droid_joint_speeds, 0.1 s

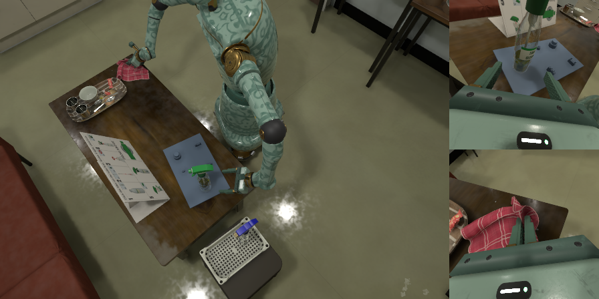R joints 80 47 -116 75 16 -64 -31, 633 -453 521, 68 -46 -57, -56 -83 0, 4. L joints 58 93 -121 84 -103 -74 31, 336 537 610, 80 -41 -44, -46 -89 0, 88. Torso joints 123. Base. Camera 436 998 1866, -11 -44 -89, -94 33 -4

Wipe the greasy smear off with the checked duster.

[-0.07, -0.33, 0.20, 0.06, 0.30, -0.47, -0.04, 0.96, 0.00, 0.00, 0.00, 0.01, 0.00, 0.00, 0.00, 0.20, 0.000, 0.000, 0.000, 0.00]
